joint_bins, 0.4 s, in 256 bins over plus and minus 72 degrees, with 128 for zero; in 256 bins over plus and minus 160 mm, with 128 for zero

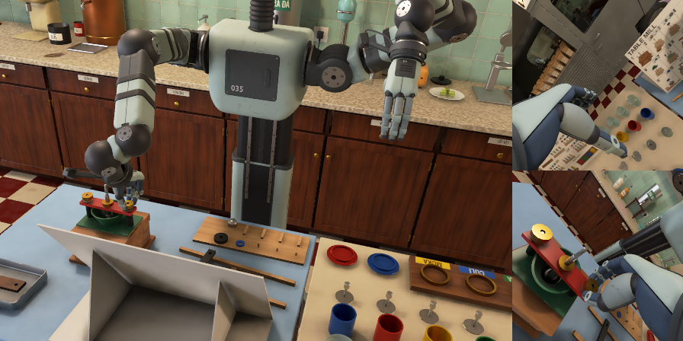R joints 109 -1 21 62 69 -78 130, 466 -195 160, -1 -1 -100, -100 -2 1, 18, tips 14 24 104, 19 55 105, 5 54 105, -8 36 47. L joints 170 61 47 111 79 -17 -46, 438 344 445, 0 0 -100, -100 0 0, 81, tips 13 10 103, 18 -89 104, 3 -89 105, -11 -90 102. Torso joints 814. Base. Camera 1241 282 776, -84 -19 -51, -25 97 6

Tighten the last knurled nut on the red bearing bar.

126 141 144 127 133 134 148 8 127 128 129 128 127 128 128 128 128 128 128 128 128 128 128 128 128 128 127 255 128 128 128 128 128 128 128 128 128 128 128 128 128 128 128 128
